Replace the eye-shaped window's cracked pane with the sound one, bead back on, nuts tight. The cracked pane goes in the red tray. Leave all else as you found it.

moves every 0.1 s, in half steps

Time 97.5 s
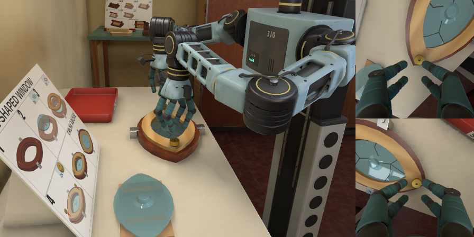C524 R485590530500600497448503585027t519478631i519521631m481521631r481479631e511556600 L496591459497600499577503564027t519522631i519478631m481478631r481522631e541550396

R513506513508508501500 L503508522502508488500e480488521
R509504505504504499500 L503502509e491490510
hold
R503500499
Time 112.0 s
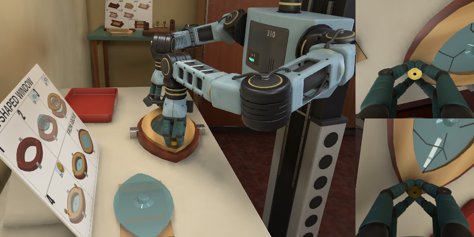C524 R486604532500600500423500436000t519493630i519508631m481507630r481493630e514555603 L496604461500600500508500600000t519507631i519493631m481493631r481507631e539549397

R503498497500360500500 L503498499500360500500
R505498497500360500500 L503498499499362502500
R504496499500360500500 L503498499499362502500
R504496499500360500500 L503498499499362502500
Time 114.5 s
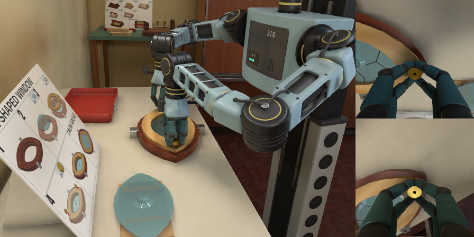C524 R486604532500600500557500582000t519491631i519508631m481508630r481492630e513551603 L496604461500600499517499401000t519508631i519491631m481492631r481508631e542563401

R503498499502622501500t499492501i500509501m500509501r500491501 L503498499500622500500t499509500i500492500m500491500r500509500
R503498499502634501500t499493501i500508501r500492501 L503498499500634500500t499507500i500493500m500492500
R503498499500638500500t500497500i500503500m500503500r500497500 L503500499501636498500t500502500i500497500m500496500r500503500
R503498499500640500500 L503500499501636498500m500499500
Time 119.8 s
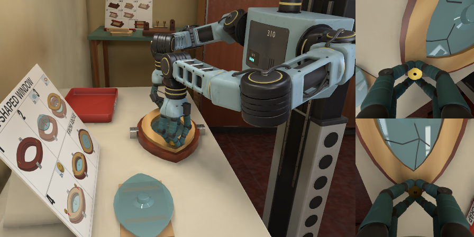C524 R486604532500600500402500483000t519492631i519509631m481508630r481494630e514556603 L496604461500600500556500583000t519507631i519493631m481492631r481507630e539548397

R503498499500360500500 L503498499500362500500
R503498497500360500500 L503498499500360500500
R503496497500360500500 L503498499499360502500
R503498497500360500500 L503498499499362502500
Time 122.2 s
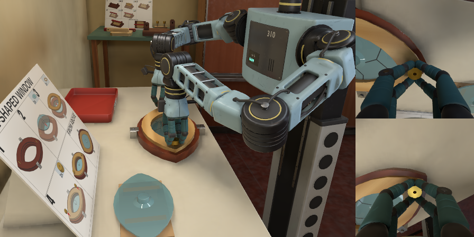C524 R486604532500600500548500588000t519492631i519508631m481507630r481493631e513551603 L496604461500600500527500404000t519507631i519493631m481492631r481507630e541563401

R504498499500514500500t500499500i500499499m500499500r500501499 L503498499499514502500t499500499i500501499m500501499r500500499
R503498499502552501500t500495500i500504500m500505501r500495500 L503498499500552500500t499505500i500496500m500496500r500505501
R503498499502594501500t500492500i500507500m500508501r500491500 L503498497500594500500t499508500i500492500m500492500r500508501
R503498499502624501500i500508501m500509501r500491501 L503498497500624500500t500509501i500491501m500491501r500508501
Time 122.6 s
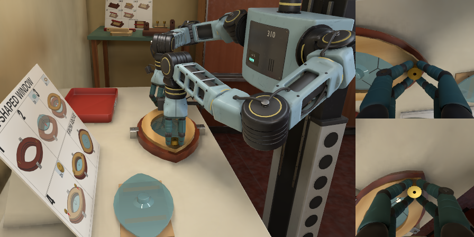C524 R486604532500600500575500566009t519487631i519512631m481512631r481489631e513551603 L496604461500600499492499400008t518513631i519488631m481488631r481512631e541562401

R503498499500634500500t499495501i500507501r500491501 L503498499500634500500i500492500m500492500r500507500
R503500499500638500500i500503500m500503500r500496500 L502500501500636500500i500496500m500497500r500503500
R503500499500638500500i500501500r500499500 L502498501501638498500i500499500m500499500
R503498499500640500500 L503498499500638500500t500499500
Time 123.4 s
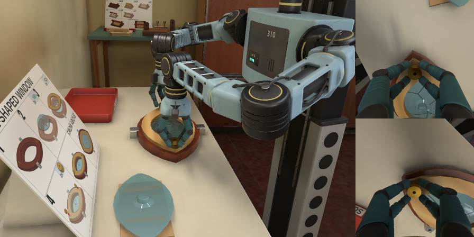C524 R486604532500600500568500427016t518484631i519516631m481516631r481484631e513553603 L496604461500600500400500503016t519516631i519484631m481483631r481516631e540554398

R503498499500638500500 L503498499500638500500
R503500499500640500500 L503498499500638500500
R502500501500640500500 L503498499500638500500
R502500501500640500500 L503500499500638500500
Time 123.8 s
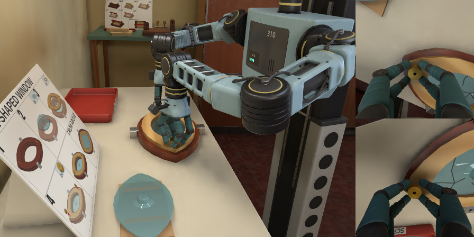C524 R486604532500600500482500402016t518484631i519516631m481516631r481484631e513554603 L496604461500600499442500582015t519516631i519484631m481483631r481516631e539551398

R500498500500638500500 L503498499500638500500t500501500
R503498499500638500500 L503500499500638500500
R503498499500638500500e499502497 L503498499500638500500
R503498499500640500500 L503498499500638500500
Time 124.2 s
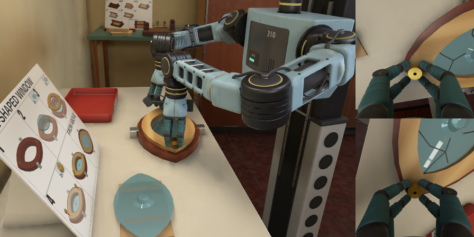C524 R486604532501600500416500446016t518484631i519516631m481516631r481484631e514555602 L496604461500600499520501598016t519516631i519484631m481483631r481516631e539549397

R503498499502640501500 L503498499501638498500
R503498499502638501500 L502500501501638498500
R503500499502638501500 L502500501500638500500
R503500499499638502500 L503500499500638500500
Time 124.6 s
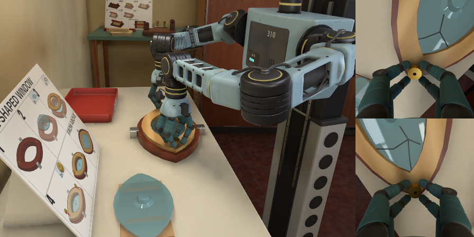C524 R486604531501600500403501525016t518484631i519516631m481516631r481484631e514556602 L496604461500600499585500552016t519516631i519484631m481483631r481516631e538547397

R503498499499640502500 L503498499500638500500
R504498501499640502500 L501498498501638498500
R502498501500638500500 L503498499501638498500
R502500501500638500500 L503500499501638498500
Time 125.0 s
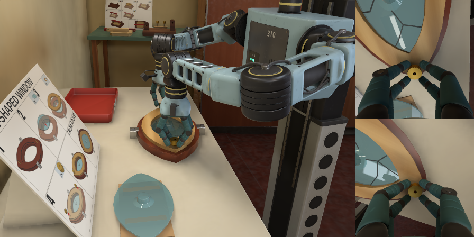C524 R486604532500600500453500588016t518484631i519516631m481516631r481484631e514558602 L496604461500600500596500473016t519516631i519484631m481483631r481516631e538545397

R503500499502632501500 L503498499500630500500
R503500499502594501500 L501498498500592500500
L503498499500548500500
R503498499500516500500 L502500501
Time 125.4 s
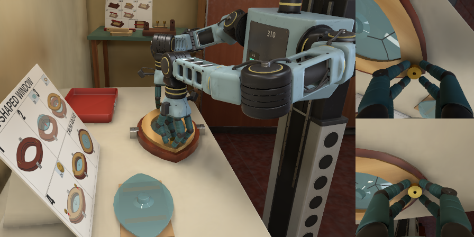C524 R486604532500600500502500600016t518484631i519516631m481516631r481484631e515559602 L496604461500600500571500430016t519516631i519484631m481483631r481516631e538544397

hold
hold
hold
Rt500504500i500495500m500495500r500505500 Lt500494500i500505500m500504500r500495500
hold
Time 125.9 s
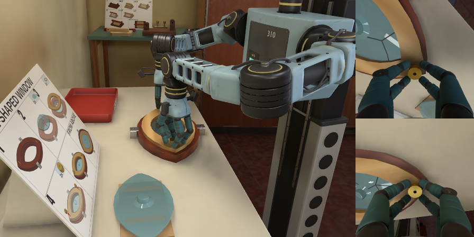C524 R486604532500600500502500600015t518485631i519516631m481516631r481484631e515560602 L496604461500600500571500430015t519516631i519484631m481484631r481516631e538544397

Ri500495500r500505500 Lt500494500i500505500m500504500r500495500
Rt500504500i500495500m500495500r500505500 Lt500494500i500505500m500504500r500495500
Rt500504500i500497500m500495500r500505500 Lt500494500i500505500m500504500r500495500
Rt500502500i500501500r500505500 Lt500496500i500505500m500504500r500495500
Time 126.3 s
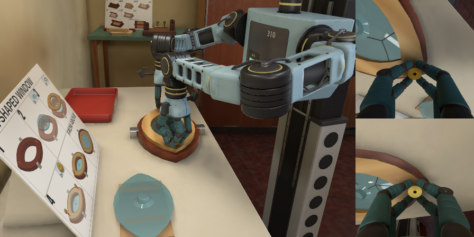C524 R486604532500600500502500600006t518489631i519511631m481510631r481490631e515559602 L496604461500600500571499430002t519508632i519490631m481489631r481510631e538544397

Rt500498500i500501500m500495500r500505500 Lt500500499i500501500m500504500r500500499
Rt500501500i500497499m500499500r500501500 Lt500497499i500503499m500502500r500497499
Rt500504498i500492497m500496498r500504498 Lt500494498i500506497m500504498r500494497
Rr500503498
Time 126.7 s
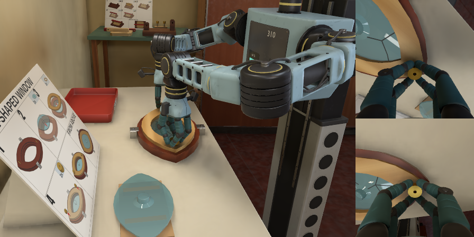C524 R486604532500600500502500600004t518490631i519510631m481508631r481493631e515560602 L496604461500600500571499430000t519506631i519491631m481491631r481509631e538544397

R503498499500476500500r500504498 L503498499500476500500m500504498r500494498
R503498499500432500500t500503499i500495498r500504498e496488501 L503498499500432500500
R503498499500392500500 L503498499499392502500
R503496499500368500500m500496498 L503498499499370502500
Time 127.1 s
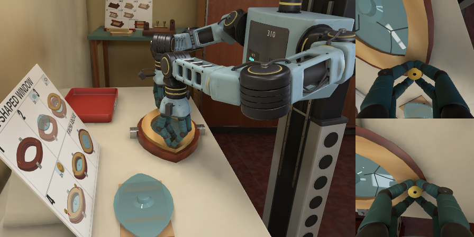C524 R486604532500600500471500596003t518491630i519510631m481507631r481493631e514558602 L496604461500600499589499455000t519505631i519492631m481491631r481508631e538544397

R503496499500362500500 L503498499499364502500
R503498499500360500500 L503498499502362501500i500505498
R503496499498360499500 L503498499501362503500
R503496499498360499500 L503498499499360502500
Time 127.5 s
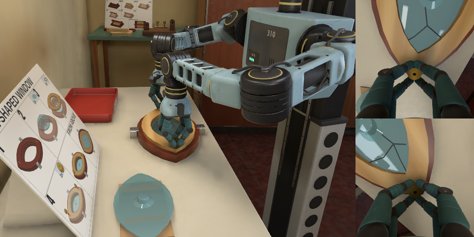C524 R486604532500600500406500534003t518491630i519510631m481507630r481493631e514557602 L496604461500600500590500543000t519505631i519492631m481491631r481507631e538546397

R503496499498360499500 L501496498499360502500
R503496499500360500500 L503498499500360500500
R503496497500360500500 L503498499502362501500
R503498497500360500500 L503498499499362502500
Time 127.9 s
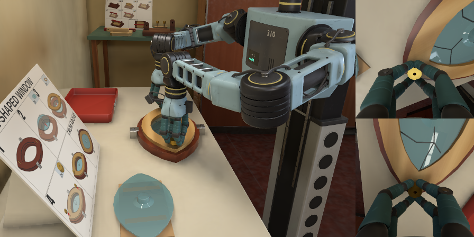C524 R486604532500600500407500464003t518491630i519510631m481507630r481493631e514555602 L496604461500600500539500592000t519505631i519492631m481491631r481507631e539548397

R503498497500360500500 L503498499499362502500
R503498497500360500500 L503498499499360502500
R503496497500360500500 L503498497500360500500
R503496497500360500500 L503498497500360500500
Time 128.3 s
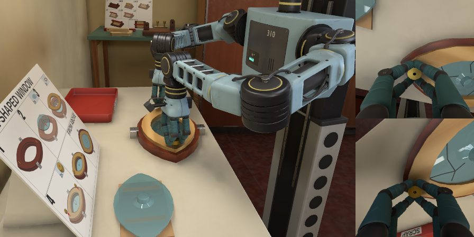C524 R486604532500600500474500404002t518491630i519510631m481507630r481493631e513554603 L496604461500600500450500586000t519505631i519492631m481491631r481507631e539550398

R505498497500360500500 L503498497500362500500
R505498497500360500500 L503498499499362502500i500505498
R505498497500360500500 L503498499499362502500
R505498497500360500500 L503498499500360500500
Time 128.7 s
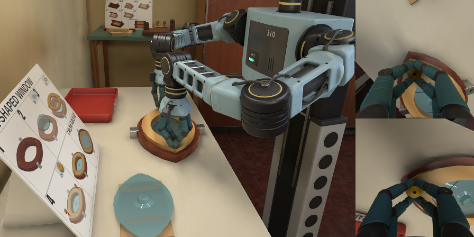C524 R486604532500600500553500415002t519491630i519509631m481506630r481493631e513553603 L496604461500600500402500522000t519505631i519492631m481491631r481507631e540553398

R504498499500360500500 L503498499500360500500
R504498499500360500500 L503498499500360500500
R504498499500360500500 L503498499500362500500
R504498499500360500500 L503498499500362500500
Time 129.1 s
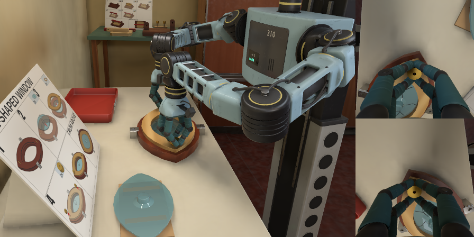C524 R486604532500600500596500472002t519491630i519509631m481506630r481493631e513553603 L496604461500600500412500452000t519505631i519492631m481491631r481507631e540556399

R503498499500360500500 L503498499499362502500
R503498499500360500500 L504498499499360502500
R503498499499360502500 L503498499500360500500
R503498499499360502500e496488501 L503498499502360501500
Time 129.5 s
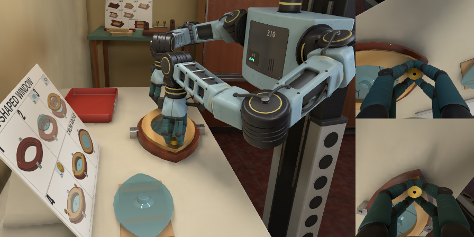C524 R486604532501600500585499552002t519491630i519509631m481506630r481493631e513552603 L496604461500600499476499403000t519505631i519492631m481491631r481507631e541560400

R503498499499384502500 L503498499500386500500
R503498499500428500500 L503498499500430500500
L503498499500470500500
hold
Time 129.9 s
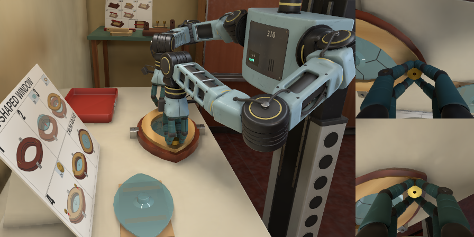C524 R486604532500600500548500588002t519491630i519509631m481506630r481493631e512551603 L496604461500600500527500404000t519505631i519492631m481491631r481507631e541563401

hold
hold
R503498499500504500500m500497499 L503498499500504500500
R503498499500514500500t500499500i500498499m500500499r500501499 L503498499500514500500t499500499i500502499m500501499r500500499
R503498499500552500500t500496501i500503500m500506501r500495500 L503498499500552500500t499506500i500496500m500496500r500505500
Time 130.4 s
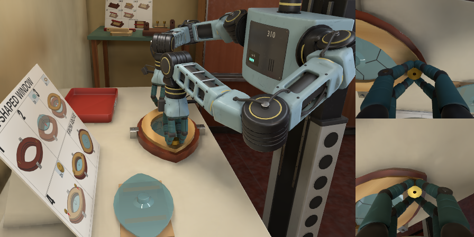C524 R486604532501600500550500587002t519491630i519509631m481507630r481493631e512551603 L496604461500600500524500403000t519505631i519492631m481491630r481507631e541563401

R503498499500594500500t500493501i500506501m500509501r500491501 L503498499500594500500t499510500i500493500m500493501r500509501
R503498499502624501500t500494501i500507501m500509501r500491501 L503498499500624500500t499511500i500492500m500492501r500509501
R503498499502636501500i500506500r500493500 L503500499500634500500t500508500i500493500m500493501r500507500
R503498499502638501500i500503500m500503500r500497500 L503500499500636500500t500503500i500497500m500497500r500503500
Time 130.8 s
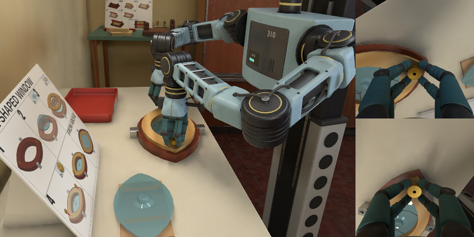C524 R486604532500600500591500541015t519484631i519515631m481516631r481485631e513551603 L496604461500600499463499407015t518516631i519485631m481484631r481516631e541559400

R503498499500638500500 L503498499500638500500
R503500499500638500500 L503498499500638500500t500499500m500501500
R503500499500640500500 L503498499500638500500
R503500499500640500500 L503498499500638500500
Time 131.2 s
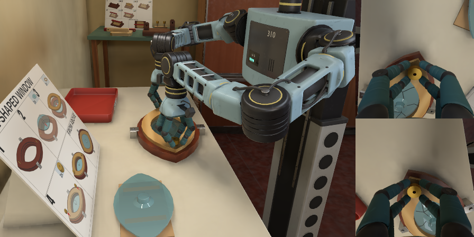C524 R486604532500600500592500461016t519484631i519516631m481517631r481483631e513552603 L496604461500600499407500463016t518516631i519483631m481484631r481517631e540556399

R503498499500640500500 L503500499500638500500
R503498499500638500500 L503500499500638500500
R503498499502638501500 L502500501500638500500
R502498501502638501500 L503498499500638500500
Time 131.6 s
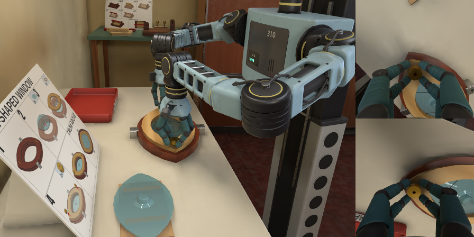C524 R486604531500600500533500406016t519484631i519516631m481517631r481483631e513554603 L496604461500600499410500543016t518516631i519483631m481484631r481517631e539553398

R502500501500638500500 L503498499501638498500
R502500501500640500500e500500500 L503498499501638498500
R503498499500640500500 L503498499500638500500
R503498499500640500500 L502498501500638500500
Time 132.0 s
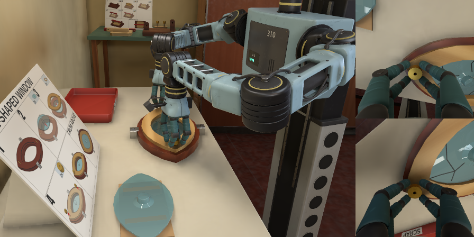C524 R486604532500600500453500412016t519484631i519516631m481517631r481483631e513554603 L496604461500600499470501595016t518516631i519483631m481484631r481517631e539550398

R503498499500638500500 L503498499500638500500
R503498499500638500500 L501498498500638500500
R503500499500638500500 L503500499500638500500
R503498499501638503500 L503500499501638498500
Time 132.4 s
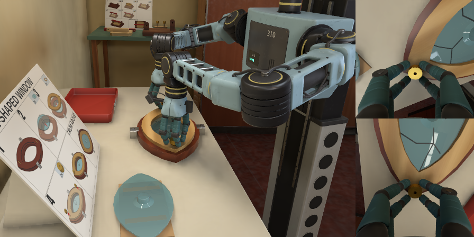C524 R486604531501600500403501474016t519484631i519516631m481517631r481483631e514555602 L496604461500600499549501587016t518516631i519483631m481484631r481517631e539547397

R503500499502638501500 L503500499501638498500
R503498499500640500500 L503500499501638498500
R502498501500640500500 L503498499502638501500
R502498501500640500500 L502498501502638501500
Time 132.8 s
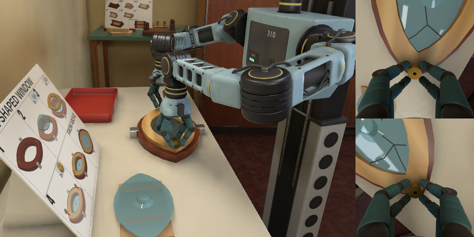C524 R486604531501600500415501553016t519484631i519516631m481517631r481483631e514557602 L496604461500600499597500523016t518516631i519483631m481484631r481517631e538546397

R503498499501638503500 L502498501500638500500
R503500499502638501500e500506500 L503500499498638499500
R503500499502630501500 L503498499500630500500
R503500499500594500500 L503498499500592500500
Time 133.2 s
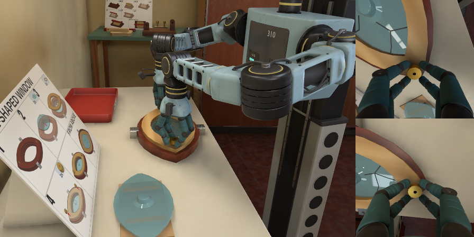C524 R486604532500600500471500596016t519484631i519516631m481517631r481483631e514558602 L496604461500600499589500454016t518516631i519483631m481484631r481517631e538544397

R503498499 L503498499500548500500
hold
hold
hold
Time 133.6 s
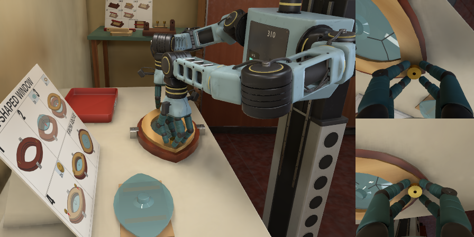C524 R486604532500600500502500600016t519484631i519516631m481517631r481483631e514558602 L496604461500600500571500429016t518516631i519483631m481484631r481517631e538543397

Rt500506500i500495500m500495500r500505500 Lt500495500i500505500m500505500r500495500
hold
Rt500506500i500495500m500495500r500505500 Lt500495500m500505500r500495500
Rt500506500i500495500m500495500r500505500 Lt500495500i500505500m500506500r500495500
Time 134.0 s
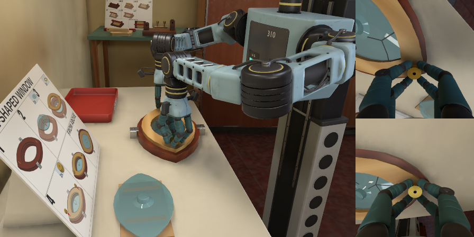C524 R486604532500600500502500600007t519489632i519513631m481512631r481488631e514558602 L496604461500600500571500429008t518511631i519487631m481488631r481513631e538543397

Rt500506500i500495500m500495500r500505500 Lt500495500i500505500m500505500r500495500
Rt500506499i500500499m500495500r500505500 Lt500495500i500502500m500506500r500495500
Ri500501500m500495500r500506500 Lt500495500i500499500r500495500
Ri500496499m500497499r500503499 L503500499t500497499i500504499m500504499r500497499
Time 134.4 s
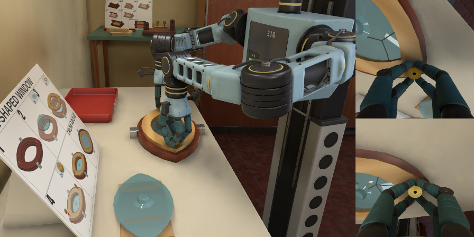C524 R486604531500600500502500600002t519493632i519512631m481508632r481493632e514558602 L496604461500600500571500429002t519507632i519489632m481492632r481508632e538543397

R504498499500494500500t500504499 L503500499500492500500i500505499m500505498r500497499
R502498501500456500500i500494498m500497498r500502498 L502500501500454500500t500497498i500507498r500497498
R502498501500410500500 L502500501500412500500m500505498
R503498499500378500500 L503500499500378500500
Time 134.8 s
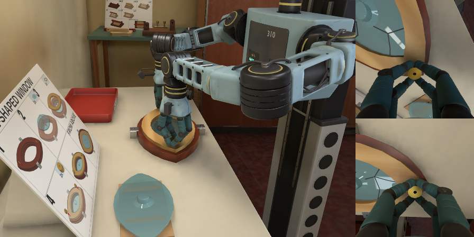C524 R486604532501600500480500598000t519495632i519510631m481507631r481493631e514558602 L496604461500600499585500447000t519507631i519491631m481492632r481507631e538544397

R503498499499364502500 L503498499500366500500
R503498499499360502500 L503498499500362500500
R502496501500360500500 L503498499499362502500
R503496499500360500500 L503498499499360502500
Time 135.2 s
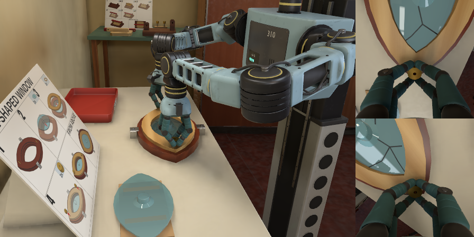C524 R486604532500600500410500544000t519495632i519510631m481507631r481493631e514557602 L496604461500600499594500534000t519507631i519491631m481492632r481508631e538546397

R503496499500360500500 L503498499501360503500
R503498499500360500500 L503498499501360503500
R503498499500360500500 L503498499499362502500
R503496499500360500500 L503498499500362500500
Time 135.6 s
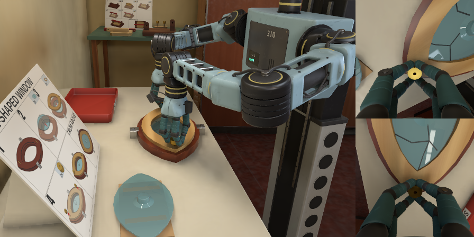C524 R486604532500600500407500463000t519495632i519510631m481507631r481493631e514556603 L496604461500600499539501592000t519507631i519491631m481492632r481508631e539548397

R503496497500360500500 L503498499500362500500
R503498497500360500500 L503498499500360500500
R503498497500360500500 L503498499499360502500
R503498497500360500500 L503498499499360502500
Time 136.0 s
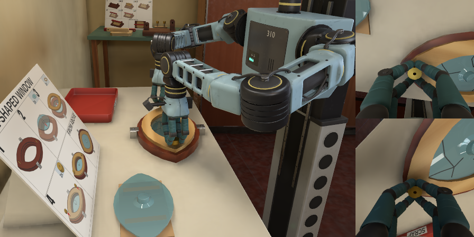C524 R486604532500600500464500407000t519495632i519509631m481507631r481492631e514554603 L496603461500600499459501591000t519507631i519491631m481492632r481508631e539550398

R503498497500360500500 L503498497499362502500
R503498497500360500500 L503500497500362500500
R503498499500360500500e494488498 L503500499500362500500
R503498499500360500500 L503500499499360502500
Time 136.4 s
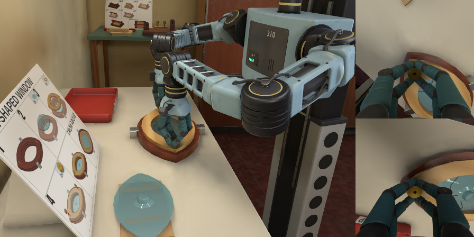C524 R486604532500600500545500411000t519495632i519509631m481507631r481492631e513553603 L496604461500600500405500532000t519507631i519492631m481493632r481508631e539553398

R504498499500360500500 L503498499499360502500
R505498497500360500500 L503498499500362500500
R505498497500360500500 L503500499500362500500
R503498497500360500500 L503500499500362500500
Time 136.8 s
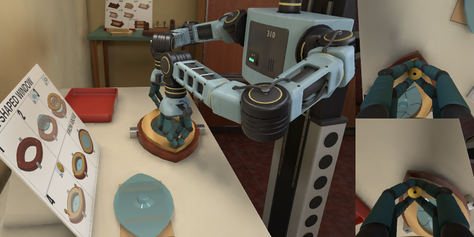C524 R486603532501600500596499473000t519495632i519509631m481507631r481492631e513552603 L496604461500600500412500452000t519507631i519492631m481493632r481508631e540556399

R504498499500360500500 L503500499500360500500
R504498499499360502500 L503498499499360502500
R504498499499360502500 L503498499500362500500
R503498499499360502500 L503498499500362500500
